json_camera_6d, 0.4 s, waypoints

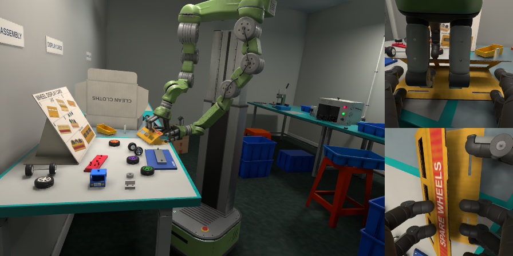R -199 30 1261, -37 93 2, 76 29 58, 31, tips 18 -26 129, 18 21 130, -18 21 129, -18 -26 129. L -173 34 1292, -84 12 -53, -54 -24 81, 126, tips 18 74 147, 18 -74 147, -18 -74 146, -18 74 147. Base. Camera 1159, 9 -97 -22
{"right": {"position": [-0.199, 0.030, 1.261], "rotation": [-0.533, -0.232, 0.813, 0.758, 0.295, 0.581], "gripper": 0.031, "thumb": [0.018, -0.026, 0.129], "index": [0.018, 0.021, 0.130], "middle": [-0.018, 0.021, 0.129], "ring": [-0.018, -0.026, 0.129]}, "left": {"position": [-0.173, 0.034, 1.292], "rotation": [0.031, -0.965, -0.262, -0.538, -0.237, 0.809], "gripper": 0.126, "thumb": [0.018, 0.074, 0.147], "index": [0.018, -0.074, 0.147], "middle": [-0.018, -0.074, 0.146], "ring": [-0.018, 0.074, 0.147]}, "base": [0.000, 0.000, 0.000]}

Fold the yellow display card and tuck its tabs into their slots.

{"right": {"position": [-0.199, 0.030, 1.262], "rotation": [-0.534, -0.231, 0.814, 0.759, 0.293, 0.581], "gripper": 0.049, "thumb": [0.018, -0.035, 0.133], "index": [0.018, 0.031, 0.131], "middle": [-0.018, 0.031, 0.131], "ring": [-0.018, -0.032, 0.130]}, "left": {"position": [-0.172, 0.039, 1.292], "rotation": [0.028, -0.964, -0.266, -0.543, -0.238, 0.805], "gripper": 0.126, "thumb": [0.018, 0.074, 0.147], "index": [0.018, -0.074, 0.147], "middle": [-0.018, -0.071, 0.147], "ring": [-0.018, 0.074, 0.147]}, "base": [-0.001, 0.000, 0.000]}
